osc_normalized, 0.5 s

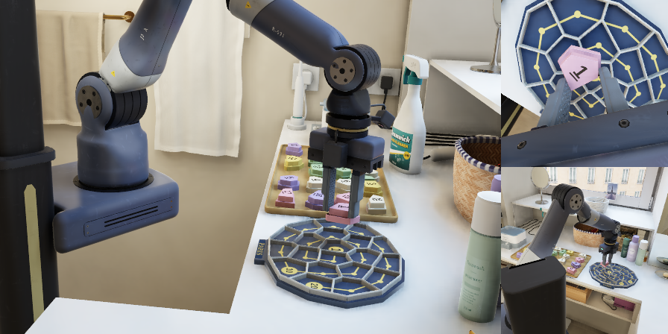R 148 -503 75, 0 0 -100, 10 -100 0, 35. Base. Camera -629 -1000 414, 71 64 -29, 68 -74 4

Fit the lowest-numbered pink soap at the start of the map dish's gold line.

[-0.203, -0.113, -0.049, 0.005, -0.003, 0.233, 0.44, 0.000, 0.000, 0.000]
